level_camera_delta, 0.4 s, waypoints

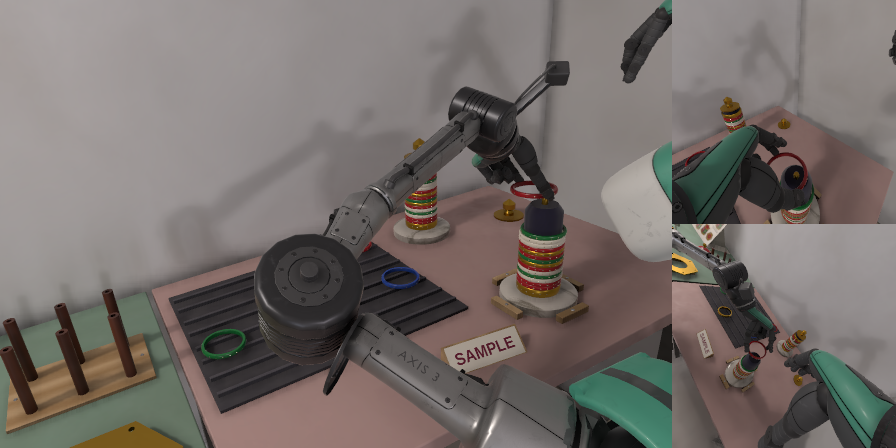R 447 142 713, 1 100 0, -81 1 58, 96, tips 15 -12 123, 21 106 124, 4 106 125, -13 107 122, -28 104 102. L 281 298 756, 56 82 9, 6 7 -100, 66, tips 18 -12 126, 23 -97 127, 2 -89 126, -10 -40 66, -21 -39 59. Base. Camera 507, -4 41 91, 100 9 0

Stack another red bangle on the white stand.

R500500500 L519500500500500500485t500495500i501496499m500506500r500499500l500500500
